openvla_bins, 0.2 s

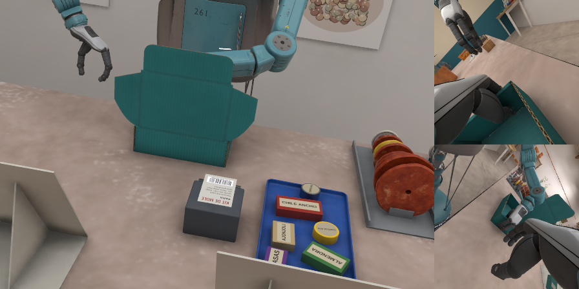R -363 -207 1494, -19 93 32, 93 27 -24, 54, tips 15 12 124, 21 81 125, 4 81 125. L -206 -67 1507, -12 86 50, 98 17 -5, 3, tips 15 -39 124, 21 -56 125, 5 -57 125. Base. Camera 747, 12 -86 -50

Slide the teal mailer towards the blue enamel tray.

128 128 128 128 128 128 144 128 128 128 128 128 128 128 128 128 128 128 128 128 128 128 0 128 128 128 128 128 128 128 128 128 127 127 128
